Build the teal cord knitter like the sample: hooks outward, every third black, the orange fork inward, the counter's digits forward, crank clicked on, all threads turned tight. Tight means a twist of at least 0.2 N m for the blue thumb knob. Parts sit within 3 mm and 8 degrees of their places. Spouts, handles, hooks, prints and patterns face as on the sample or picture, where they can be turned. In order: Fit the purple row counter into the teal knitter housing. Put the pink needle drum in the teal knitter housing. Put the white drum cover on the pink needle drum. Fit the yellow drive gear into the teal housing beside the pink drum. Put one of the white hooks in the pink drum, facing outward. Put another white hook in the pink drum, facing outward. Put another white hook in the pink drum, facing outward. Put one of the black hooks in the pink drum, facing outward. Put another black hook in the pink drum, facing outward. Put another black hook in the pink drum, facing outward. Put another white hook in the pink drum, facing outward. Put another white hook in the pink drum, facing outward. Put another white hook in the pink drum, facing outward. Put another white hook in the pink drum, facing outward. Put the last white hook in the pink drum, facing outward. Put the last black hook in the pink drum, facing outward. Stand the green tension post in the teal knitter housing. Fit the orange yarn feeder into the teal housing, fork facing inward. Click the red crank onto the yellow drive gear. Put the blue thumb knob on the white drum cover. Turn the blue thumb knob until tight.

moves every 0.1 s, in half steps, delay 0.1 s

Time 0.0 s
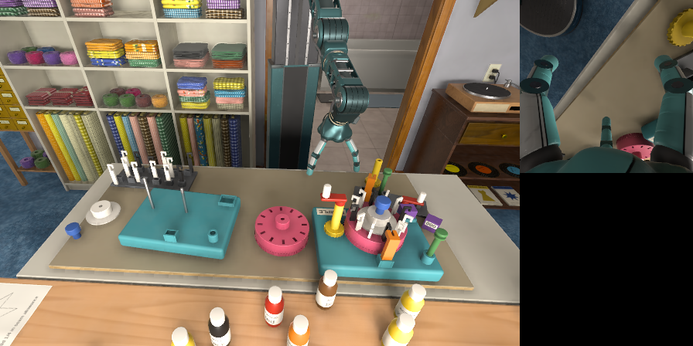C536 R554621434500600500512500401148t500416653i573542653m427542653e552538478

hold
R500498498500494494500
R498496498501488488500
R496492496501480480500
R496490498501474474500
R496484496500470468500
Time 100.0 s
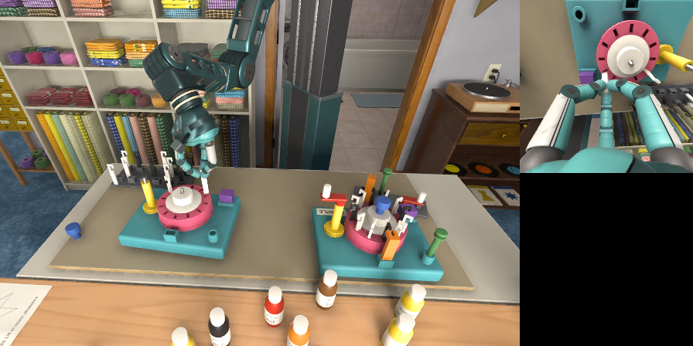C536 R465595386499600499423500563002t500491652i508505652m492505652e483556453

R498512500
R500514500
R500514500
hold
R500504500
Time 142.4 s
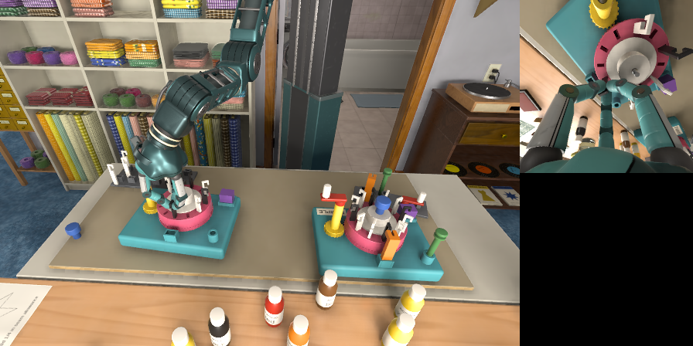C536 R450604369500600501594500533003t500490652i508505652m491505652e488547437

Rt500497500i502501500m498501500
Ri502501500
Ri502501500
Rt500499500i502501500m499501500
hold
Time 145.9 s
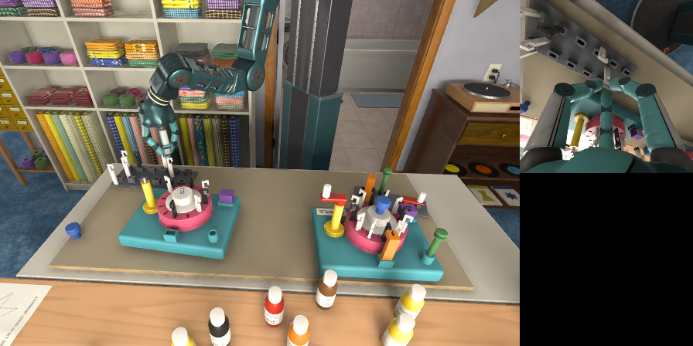C536 R430607429501600500600499494012t500485652i512507652m487507652e490566475

hold
R500508500500500502500
R500518500
R500526500
R500526500
R500524500
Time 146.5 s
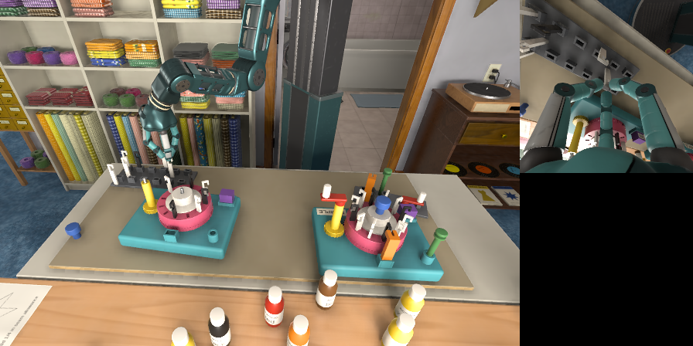C536 R430611428500600500600500494012t500485652i512507652m487507652e491566476

R500518500
R500510500
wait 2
Rt500501500i498499500m502499500
Rt500504500i496498500m503498500
hold
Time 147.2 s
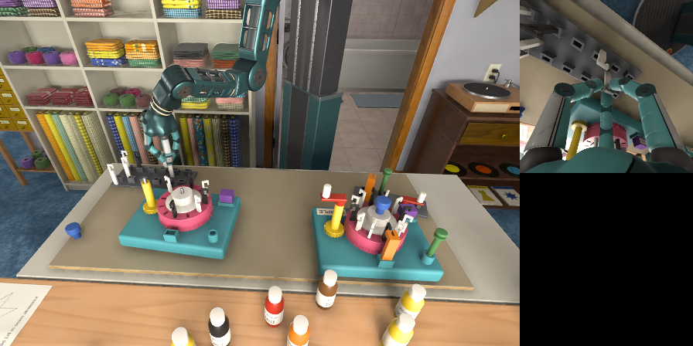C536 R430614428500600500600500494012t500485652i512507652m488507652e492567476

Rt500504500i496498500m504498500
Rt500504500i496498500m504498500
Rt500502500i499500500m502499500
Rt500502498i496498497m504498497
Ri496497497
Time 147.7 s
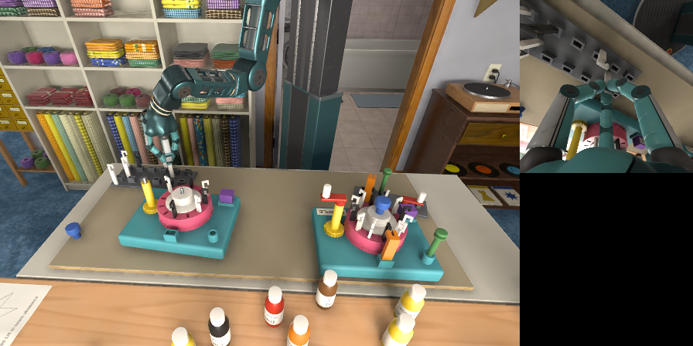C536 R430614428500600500600500494004t500490653i509505653m491505653e492567476

hold
Rt500502499
Rm503498499
hold
hold
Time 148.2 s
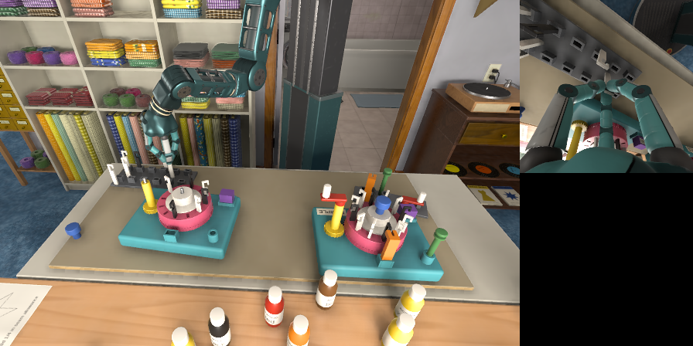C536 R430614428500600500600500494003t500490651i508505652m491505652e492567476

R500484500t500504498i493496496m507496496
R500466500t500507497i490494494m510494494
R500444500
R502430496502498500500
R509424480500488498500
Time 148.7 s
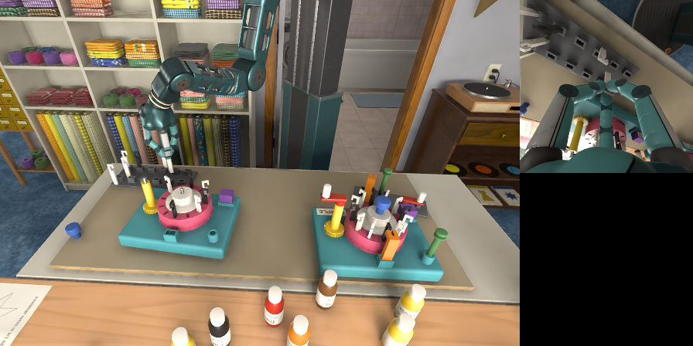C536 R430608429500600500600500494002t500491651i508504652m492505652e491566476

R520424463500478498500
R533430444500464496500
R546438426500454496500
R556450419500446496500
R564460417500440498500
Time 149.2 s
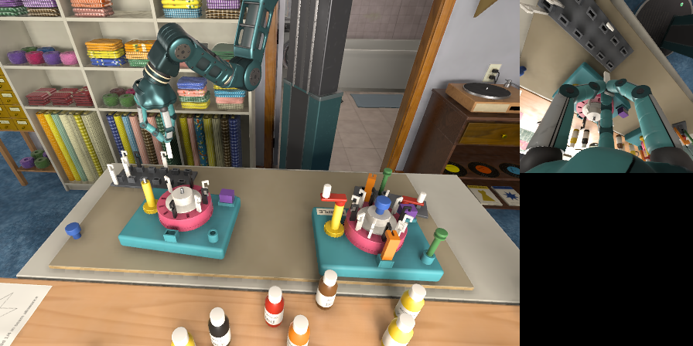C536 R437589417502600500598499518001t500491651i508504652m492505652e488563467

R570470419500438500500
R572478422498440502500
R568490431498446502500
R559504445498454502500
R540522466498468500500
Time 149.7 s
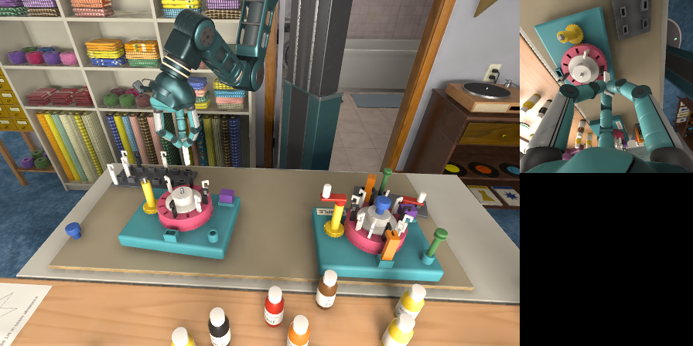C536 R455582397500600501576499565001t500491651i508504652m492505652e491561458

R523536481498482500500
R510548493498492500500
R502552498
R500544502
R500532502
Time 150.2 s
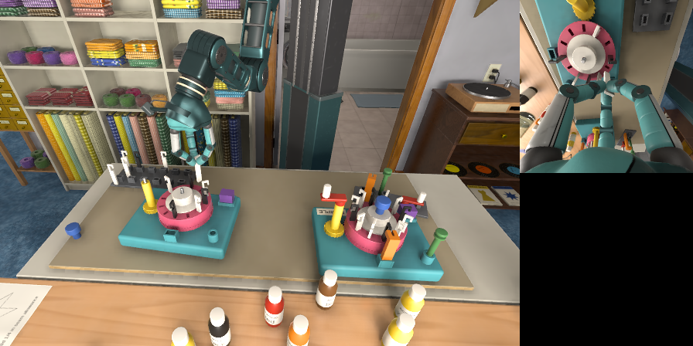C536 R461591391499600500564500577001t500491651i508504652m492505652e494562461

R500516500
hold
hold
hold
R500500502502498502500
R500502502504498502500
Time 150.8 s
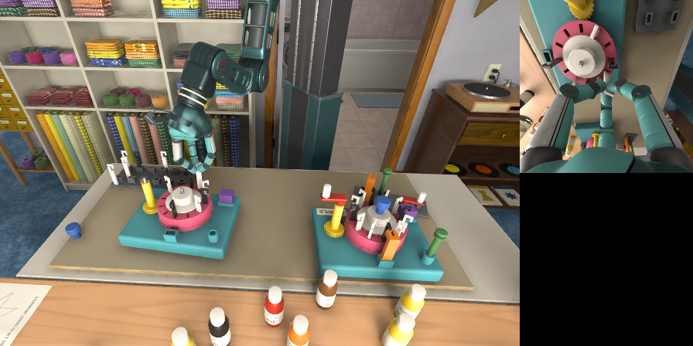C536 R461595392500600500564500577001t500491651i508504652m492505652e494563462

R500508502502498502500
R500512500
R500514500
R500512500
hold
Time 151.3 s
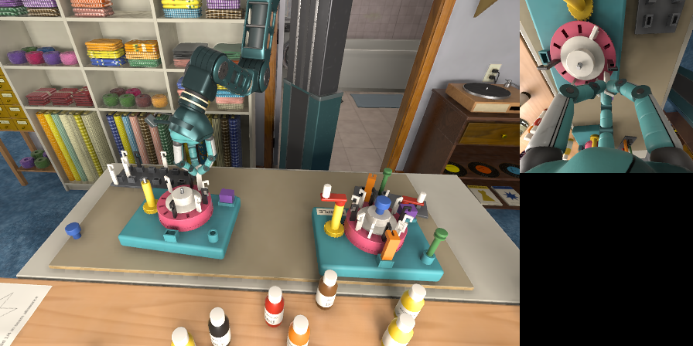C536 R461598392498600501563500578001t500491651i508504652m492505652e495563463

hold
hold
R500510498
R500520498
R502526500
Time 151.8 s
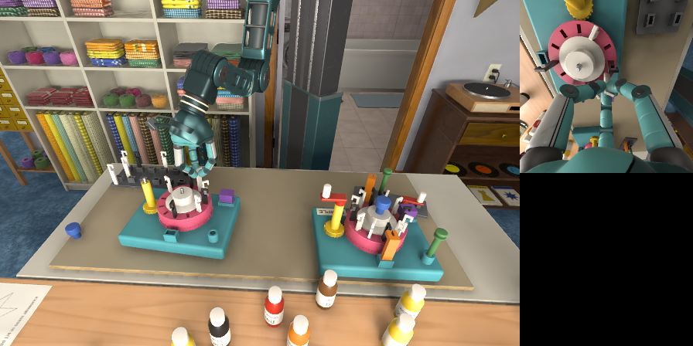C536 R461600392498600501563500578001t500491651i508504652m492505652e495563463

R500522500t500504498i493495496m507496496
Rt500501500i498498499m502499499
R500504500t500499500i501500500m499500500
Rt500499500i501501500m499501500
Rt500498500i502501500m499501500
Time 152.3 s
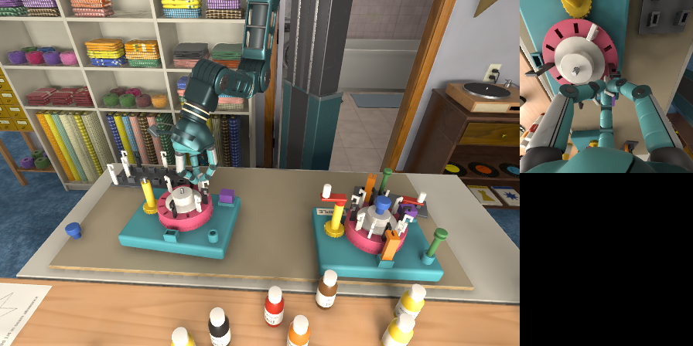C536 R461604392498600501563500578004t500490652i509505652m491505652e495564464

Rt500498500m498501500
hold
Rt500499500i502501500
Rt500498500i502501500m499501500
Ri502501500
Rm499501500
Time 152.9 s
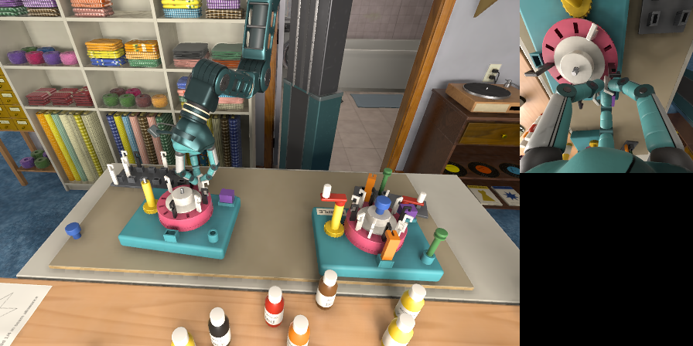C536 R461604392498600501563500578009t500487652i511506652m489507652e495564464

Ri501501500
hold
hold
R500482500t500499500
R498466500500502500500t500499500
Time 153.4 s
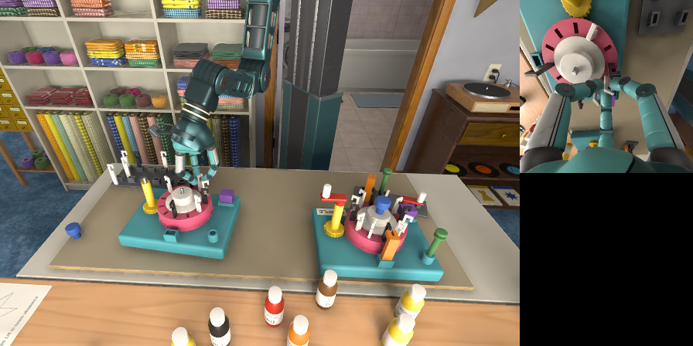C536 R461604392498600501563500578012t500486652i513507652m487507652e495564464

R488458503502512498500t500499500
R472460509504524494500t500500501
R447468515504544490500
R427478524505564488500
R410488536507580488500
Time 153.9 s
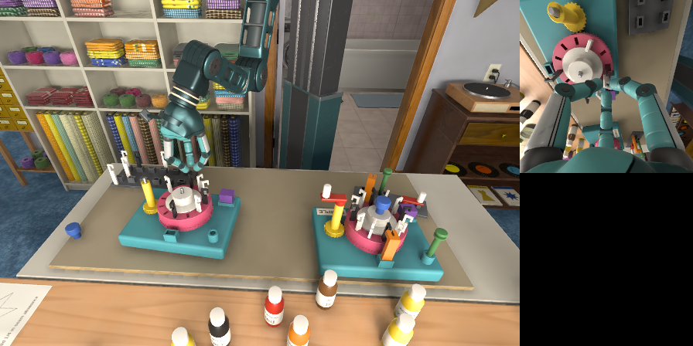C536 R455595394502600503575496565013t500485652i513507652m487507652e492561459

R400492541506588490500
R396498547504590494500
R397502551504586498500
R401506557504584502500
R403508559504580504500
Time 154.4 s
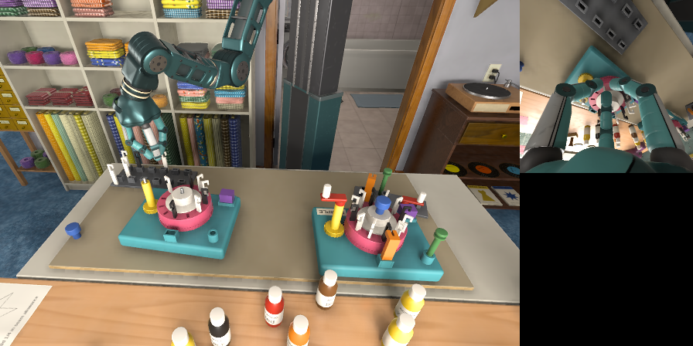C536 R430593404512599501599488495012t500485653i513507652m487507652e478555454

R409512564506576508500
R412516568505572510500
R422522568505566512500
R433528561505556512500
R454536548505540510500
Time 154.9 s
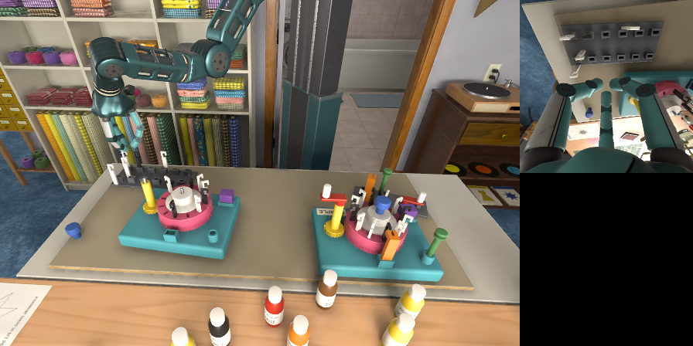C536 R407597421505600498574495433012t500485653i513507652m487507652e465549455

R470538531504524506500
R487536515502512504500
R496526504
R502514498
hold
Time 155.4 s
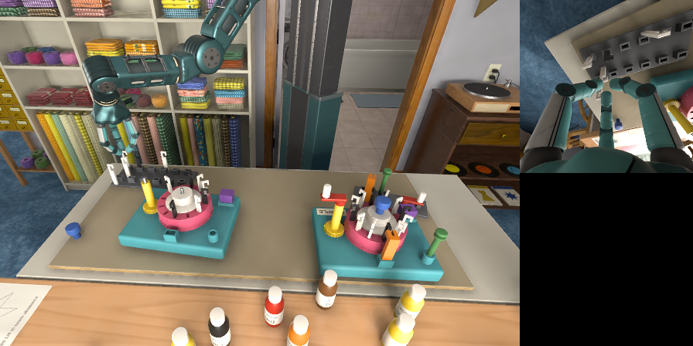C536 R399606429500600500558500419012t500485653i513507652m487507652e461547456

R500500500
hold
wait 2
R500508498
R500518498
R500526498500500498500
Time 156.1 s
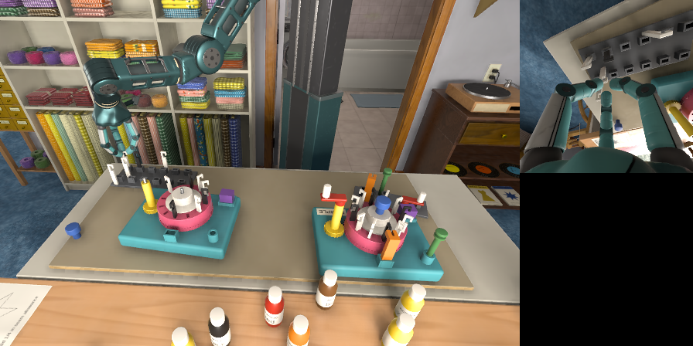C536 R399607429500600500558500419012t500485653i513507652m487507652e461547456

R500528500
R500524500
R500520500
R500512500
hold
